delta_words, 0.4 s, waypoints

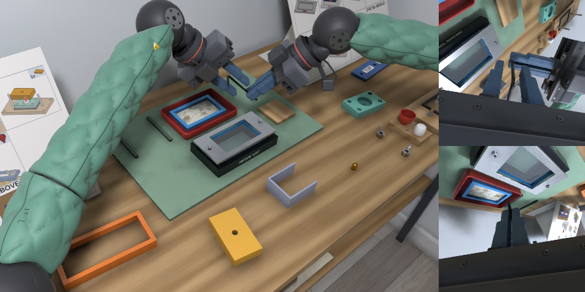R 103 528 701, -68 74 -1, 2 0 -100, 3. L 68 506 696, 73 67 11, 68 -74 2, 26. Base. Camera 667, 4 70 71, 100 -6 0

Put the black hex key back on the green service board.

R right 1 near 1 tipaway 0 close 3 L left 16 up 14 near 3 tipaway 0 B500500500
